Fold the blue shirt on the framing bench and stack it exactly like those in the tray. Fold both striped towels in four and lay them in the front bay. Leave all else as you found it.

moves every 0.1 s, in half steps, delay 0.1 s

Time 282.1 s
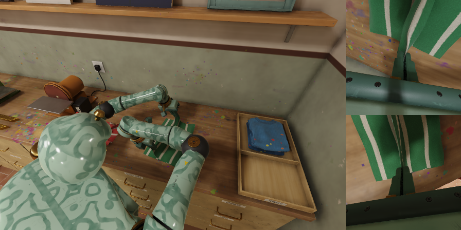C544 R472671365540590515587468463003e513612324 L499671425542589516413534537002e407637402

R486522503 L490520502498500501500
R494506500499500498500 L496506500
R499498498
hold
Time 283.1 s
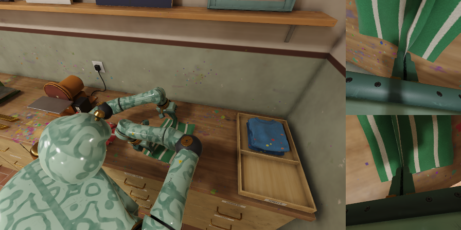C544 R469676366542590514586465464003e509615326 L496676426541590514413534536002e404639402

R484526504492502492500 L499524503492502492500
R486522503493500494510 L499522503492502492510
R490512502496500495506 L498514501496500495506
R492504501 L494506500499500498504
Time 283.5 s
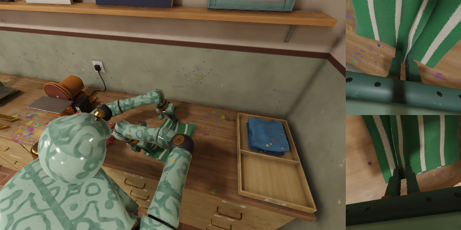C544 R466681367546588509584460465012e503617328 L496681427546588509416540535012e403642402

R494500500500500500508 L494498500
R496500500501500502515 L494498500500500500507
R496500500 L494500500
R494498500 L492498501
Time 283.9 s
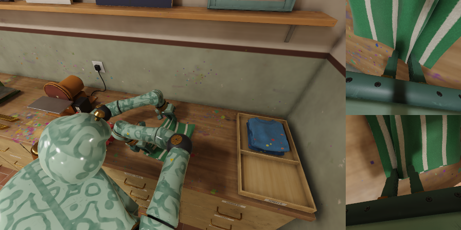C544 R465681367546588508584459465022e502617329 L495681427546588509416540535022e401643402

R488498503 L486496503
R484498504500500500503 L481496506500500500503
R481498506 L475498508
R482496508 L475498508
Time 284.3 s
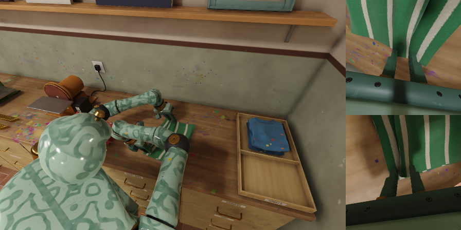C544 R463681368546588508584459465025e500617330 L492681428546588509416540535025e399643403

R481496506 L477498507
R481496506 L475496508
R477494507 L473494509
R476490510e476506505 L471490510
